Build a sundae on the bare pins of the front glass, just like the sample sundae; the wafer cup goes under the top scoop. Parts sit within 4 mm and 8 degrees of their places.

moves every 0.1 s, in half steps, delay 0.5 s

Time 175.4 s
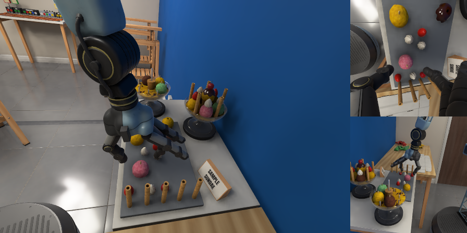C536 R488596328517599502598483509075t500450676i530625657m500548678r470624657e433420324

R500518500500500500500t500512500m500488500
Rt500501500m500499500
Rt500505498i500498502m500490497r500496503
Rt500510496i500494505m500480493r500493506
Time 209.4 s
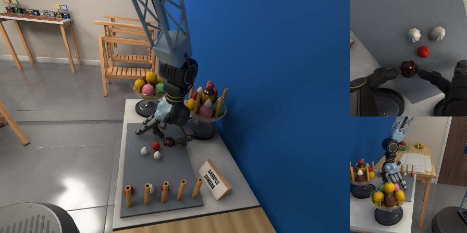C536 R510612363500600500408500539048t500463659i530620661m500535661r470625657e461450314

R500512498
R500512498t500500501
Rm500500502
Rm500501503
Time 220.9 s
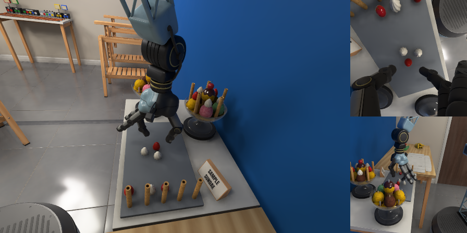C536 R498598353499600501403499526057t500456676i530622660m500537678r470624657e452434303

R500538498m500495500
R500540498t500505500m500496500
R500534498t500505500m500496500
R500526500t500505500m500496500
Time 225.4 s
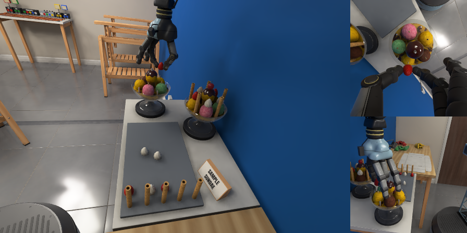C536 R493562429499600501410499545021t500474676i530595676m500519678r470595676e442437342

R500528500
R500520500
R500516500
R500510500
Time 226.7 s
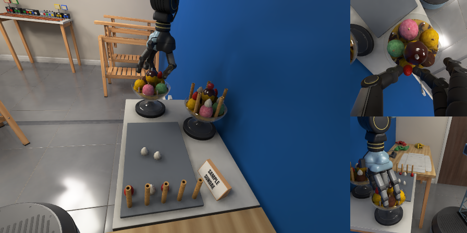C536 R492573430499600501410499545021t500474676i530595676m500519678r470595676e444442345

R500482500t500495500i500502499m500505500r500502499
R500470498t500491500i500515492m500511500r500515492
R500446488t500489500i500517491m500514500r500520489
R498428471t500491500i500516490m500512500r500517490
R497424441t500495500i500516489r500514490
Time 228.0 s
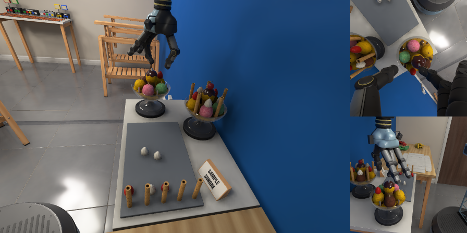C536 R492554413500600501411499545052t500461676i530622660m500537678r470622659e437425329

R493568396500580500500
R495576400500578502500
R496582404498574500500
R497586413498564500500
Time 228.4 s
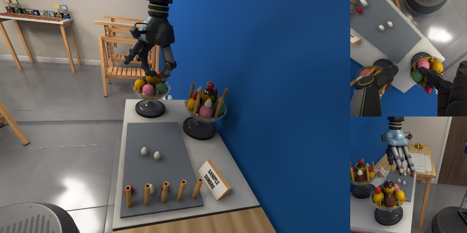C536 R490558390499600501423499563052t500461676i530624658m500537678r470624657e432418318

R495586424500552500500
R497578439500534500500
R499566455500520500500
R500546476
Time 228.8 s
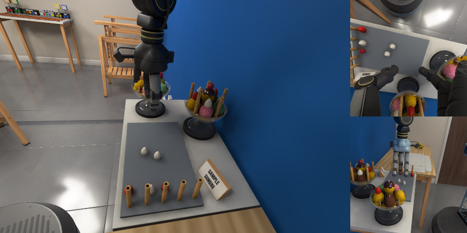C536 R489573366500600502473498596052t500461676i530622659m500537678r470624657e432417316

R498530488498502498500
R499514496
hold
R500500500500500500500
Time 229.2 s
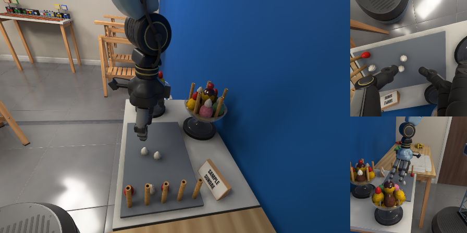C536 R489589352500600501509499600052t500461676i530622659m500537678r470624657e438422317

hold
hold
R502514502t500504500i500502498m500497500
R502530502t500505500m500495500
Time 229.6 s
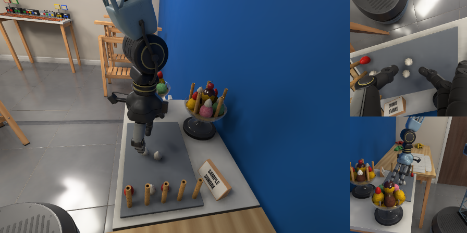C536 R488598347500600501515499599052t500461676i530622659m500537678r470624657e442426318

R502546502t500505500
R500550500t500505500i500503497m500495500
R500544500t500505500m500495500
R498534500t500505500m500495500
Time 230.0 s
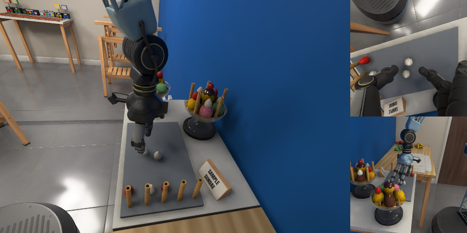C536 R488598347500600501515499599052t500461676i530622659m500537678r470624657e442426319

R500518500t500505500m500495500
Rt500505500m500495500
R500500500t500505500m500495500
Rt500505500m500495500
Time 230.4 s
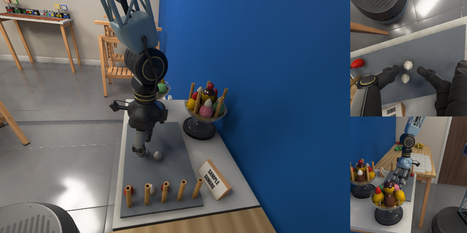C536 R489606347500600501515499599042t500466676i530621660m500532678r470624657e446432321

Rt500505500m500495500
Rt500506500m500495500
Rt500502499m500498499
Rt500506498i500502498m500492497r500497503
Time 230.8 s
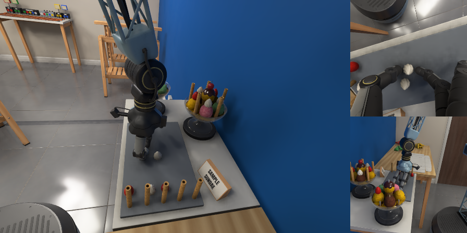C536 R488610347500600501515499599032t500471676i530621660m500527678r470624657e449435322

Rt500509497i500497502m500487495r500493506
R500494500t500510496i500494505m500486495
R500482500t500511496i500493506m500486495r500492506
R501460504i500495504r500492506
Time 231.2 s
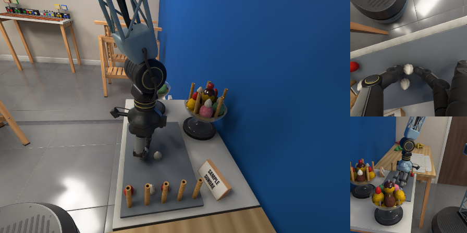C536 R488610347500600500515500599024t500474676i530621660m500522678r470624657e448435323

R501438510t500510497i500496503r500492506
R502414527500504500500i500496502r500492505
R505394547500506500500r500492505
R510384572500508500500i500498501r500492505
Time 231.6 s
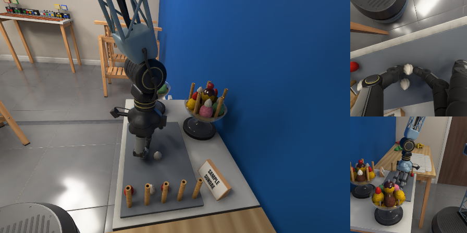C536 R488610347500600500515500599022t500475676i530617664m500521678r470621660e448435323

R509386590500510502500i500494503r500492505
R509398604500512502500i500492504r500492505
R511408615500514502500e455482544
R514418621500514500500i500494503e466492552
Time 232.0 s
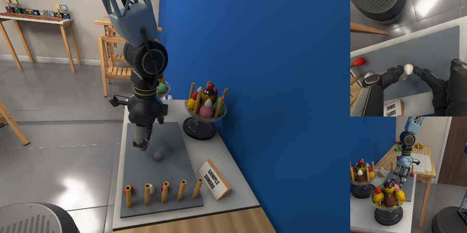C536 R489599349500600501515499599021t500476676i530610669m500521678r470610668e442427320

R513428629500514500500i500494503r500499500
R513442631500512500500
R515458634500510500500
R514478623502508500500r500498501
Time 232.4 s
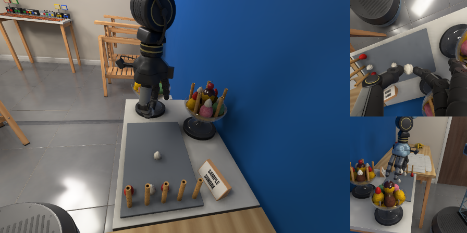C536 R490576366500600501522499598021t500476676i530603672m500521678r470601674e430417323

R511498603
R508516570
R504524539
R502520516
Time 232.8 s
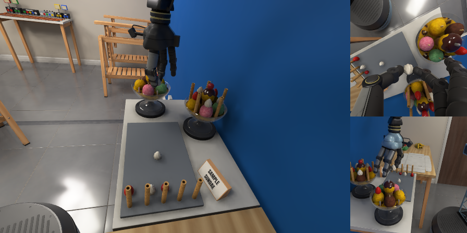C536 R493561391500600500531500595021t500476676i530596676m500521678r470598675e425417334

R499510504
hold
hold
R500500498
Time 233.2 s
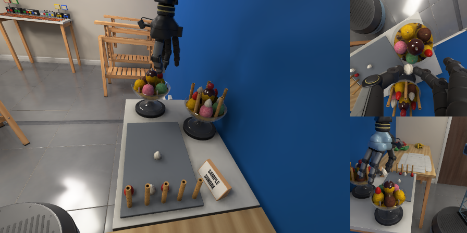C536 R495560412500600500535500594021t500476676i530595676m500521678r470596676e427425345

hold
hold
R500510500
R500520500
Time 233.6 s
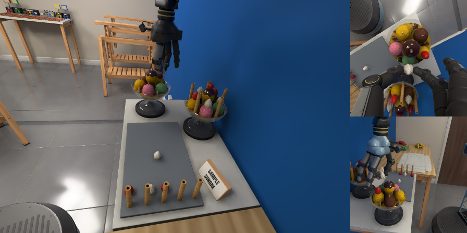C536 R496562415500600501535499594021t500476676i530595676m500521678r470596676e428427347

R502534498
R502538498
R500536498
R500526500
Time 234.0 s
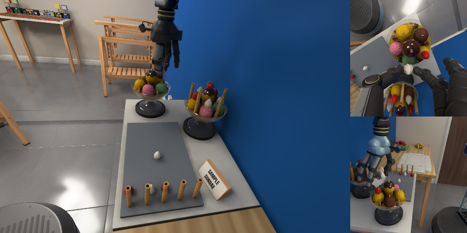C536 R496562415500600501535499594021t500476676i530595676m500521678r470596676e428427347

R500520500
R500518500
hold
hold
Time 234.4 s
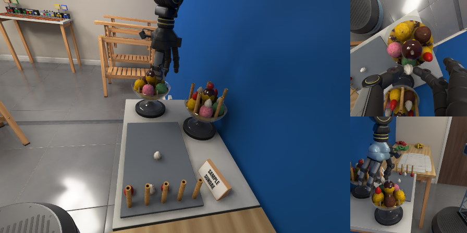C536 R496569414500600501535499594021t500476676i530595676m500521678r470596676e430429348

hold
hold
Rt500507498m500489497
R500498500t500502499m500496499
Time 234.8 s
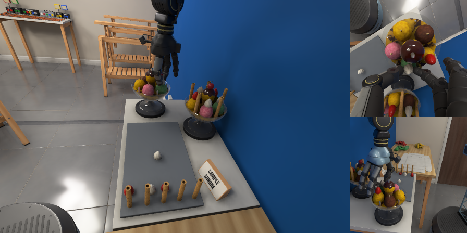C536 R496573414500600501535499594021t500476676i530595676m500521678r470596676e431432350

Rt500499500m500501500
R500496500
R500496500t500499500
R500492500t500499500m500500499
R500482498t500497500m500503500
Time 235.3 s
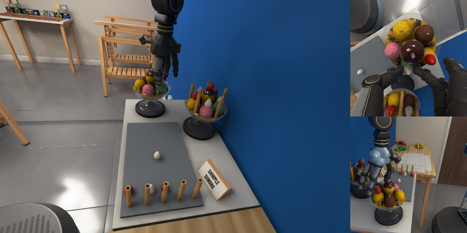C536 R496573414500600501535499594021t500476676i530595676m500521678r470596676e432432350

R499466494t500492500i500510495m500508500r500510495
R492448475t500490500i500517491m500511500r500517490
R484440447t500489500i500523486m500511500r500517490
R479450408i500519487r500515490
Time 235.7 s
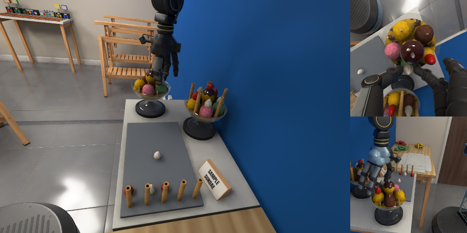C536 R496573414500600501535499594025t500475676i530595676m500523678r470596676e431432350

R480470376500502500500i500510492r500514489
R486500360498508500500i500506494
R494524360498516502500i500504496r500507494
R503548367498524502500i500504496
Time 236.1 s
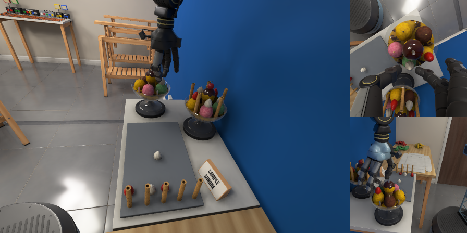C536 R495567413500600501535499594037t500469676i530603673m500529678r470603673e429428347

R513562372500528502500r500502498
R518574379500532500500i500502499
R523582388500534500500
R525590401498532500500
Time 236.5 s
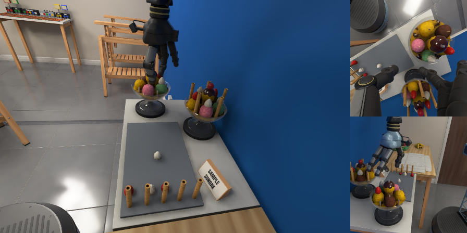C536 R492560391501600501536498593051t500462676i530620661m500536678r470621660e423416334

R527592413498528500500
R524586433500520500500
R519574452500512500500
R512554473
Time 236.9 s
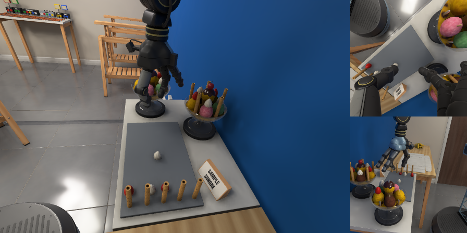C536 R493572365501600501553499585051t500461676i530624657m500536678r470624657e427415325

R506534489
R503516496
hold
hold
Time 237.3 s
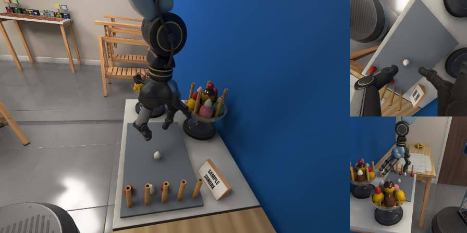C536 R498590347500600501569499573051t500461676i530625657m500536678r470624657e438424323

hold
R500512502t500502500m500499500
R502530502t500505500m500495500
R502546502
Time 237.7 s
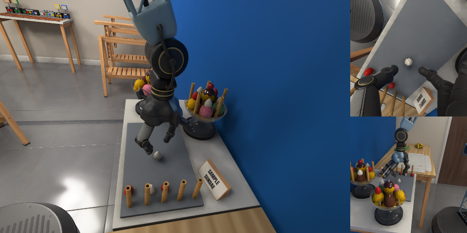C536 R500598343500600501570500571051t500461676i530625657m500536678r470624657e444429322

R500552500t500505500m500495500
R500544500t500505500m500495500
R498534500t500505500m500495500
R500516500500500498500t500505500m500495500
R500506500t500505500m500495500
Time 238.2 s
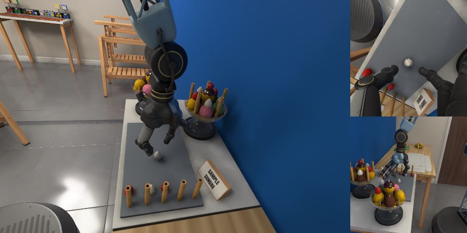C536 R500599344500600501570499571051t500462676i530625657m500536678r470624657e445431323

Rt500505500m500496500
Rt500505500m500496500
Rt500505500m500496500
Rt500505500m500496500
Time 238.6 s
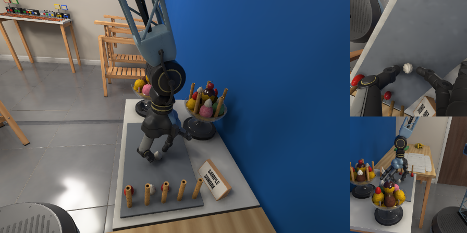C536 R500609344500600500570500571037t500468676i530625657m500529678r470624657e450437325

Rt500505500m500495500
Rt500503499i500499501m500495499r500499501
Rt500506497i500496504m500490496r500496504
R500494500t500509496i500492507m500485494r500493506
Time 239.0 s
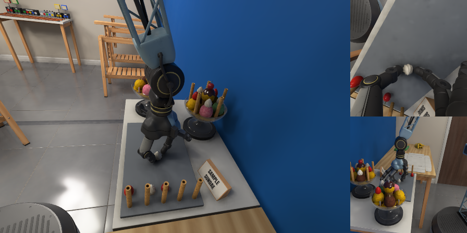C536 R500610344501600500570499571027t500473676i530625657m500524678r470624657e450438325

R500482500i500491507r500492506
R497460504t500510497i500492507r500492506
R493440509i500492506m500486495r500492506
R484418526i500492505r500492505
R471398546i500492505r500492505
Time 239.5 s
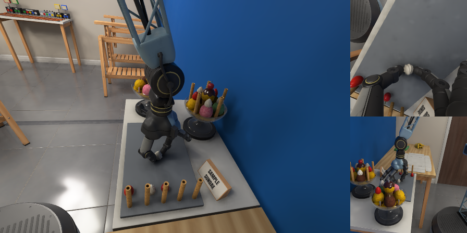C536 R500610344501600500570499571022t500476676i530623659m500521678r470623658e450438325

R463388571i500493504r500492505
R457390587i500492504r500492505
R455400597i500492504r500492505
R457408603i500493504r500491504
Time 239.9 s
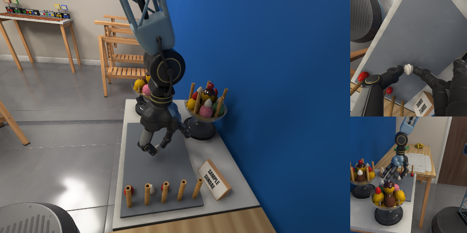C536 R500601345501600501570499571021t500476676i530613667m500521678r470613666e446433324

R459416611i500493503r500493503
R462422618
R466430622
R467436625
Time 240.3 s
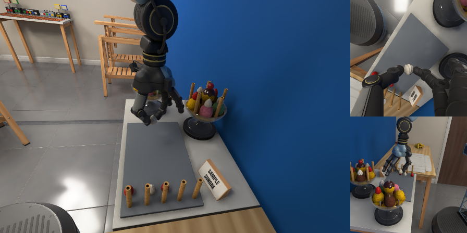C536 R492580359501600501570499571021t500476676i530603672m500521678r470603672e431419327

R473446631
R478456636
R484476639e490530565
R490496638502500500500
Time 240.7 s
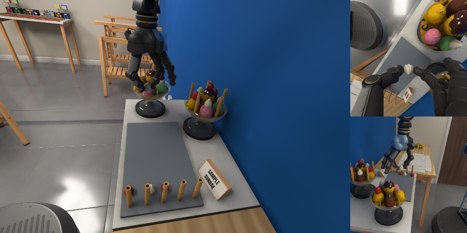C536 R484563382501600500570499571021t500476676i530595676m500521678r470596675e417412334

R495520618
R499544587
R501552549
R503542523
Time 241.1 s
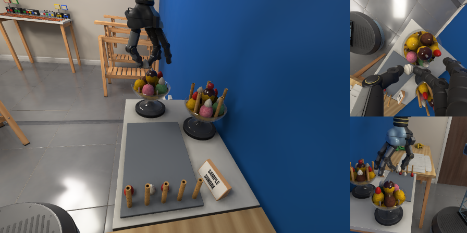C536 R479552408501600500570500571021t500476676i530594676m500521678r470596675e411413343

R501524506
R500510498
hold
hold
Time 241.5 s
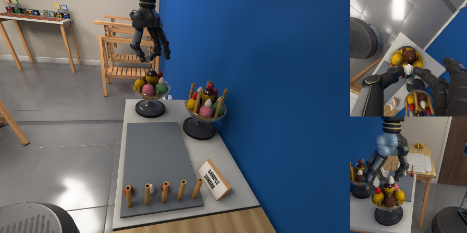C536 R478558430500600500570500571021t500476676i530595676m500521678r470596675e413422357

hold
R500510498
R500522498
R500534498
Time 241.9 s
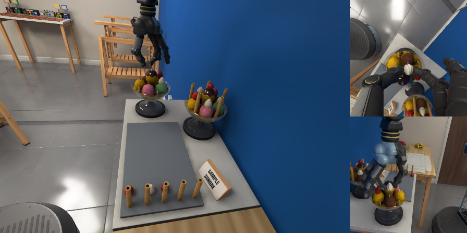C536 R478562432501600500570499571021t500476676i530595676m500521678r470596675e415426360

R500538498
R498536498
R498528498
R500520500
R500516500
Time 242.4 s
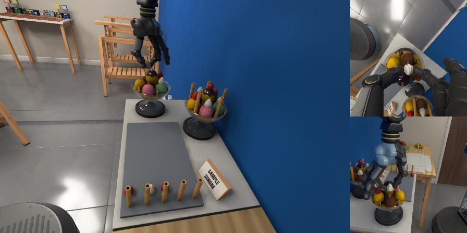C536 R478564431501600501570499571021t500476676i530595676m500521678r470596675e416427360

hold
R500504498
hold
hold
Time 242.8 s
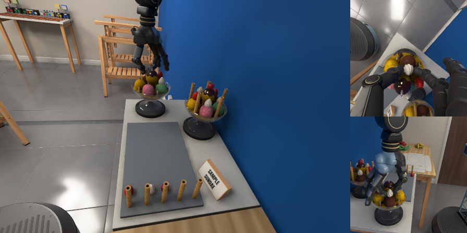C536 R478571431501600501570499571021t500476676i530595676m500521678r470596675e417430362

hold
Rt500505499m500493498
R500498500t500499500m500499500
Rm500501500
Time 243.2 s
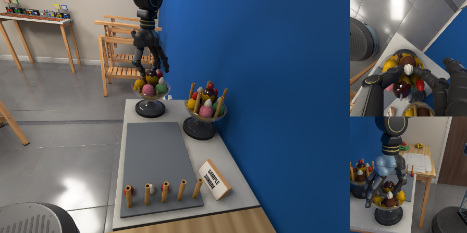C536 R478573431501600501570499571021t500476676i530595676m500521678r470596675e418431363

R500496500
R500496500t500499500m500501500
R500492500
R498482500t500495500i500502499m500505500r500502499
R500468498t500491500i500515492m500509500r500514493
R499444490t500489500i500520489m500512500r500520488
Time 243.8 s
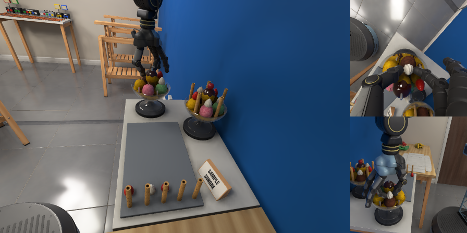C536 R478573431501600501570499571023t500475676i530595676m500522678r470596675e418431363

R502426476t500490500m500511500r500517490
R502424446i500515490m500507500r500515489
R504438416i500512491r500510492
R507466386500502500500r500509493
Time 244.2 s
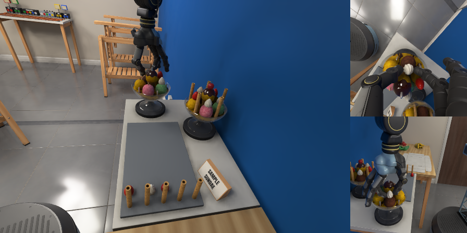C536 R478571431501600501570499571027t500473676i530595676m500524678r470596675e417430362

R507490372i500505495
R506510363498502502500
R508522364498502502500
R508532366498504502500i500505496
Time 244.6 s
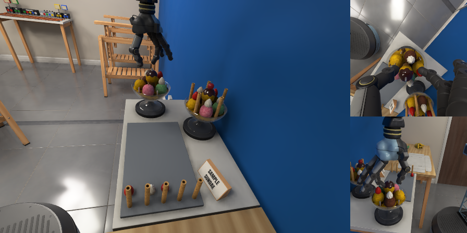C536 R478559426501600501570499571050t500463676i530615665m500536678r470615664e414422356

R505538367i500505496
R505542369500504500500
R505546371i500503497
R507550372i500501499
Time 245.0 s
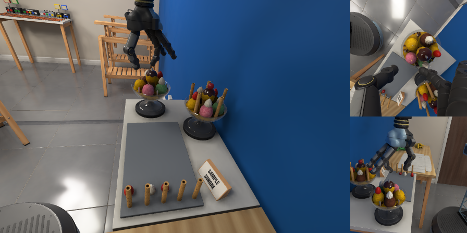C536 R479555402501600501571498571052t500461676i530621660m500537678r470625657e411412342

R507552374498502500500
R507556374498504500500
R506556376
R506560376
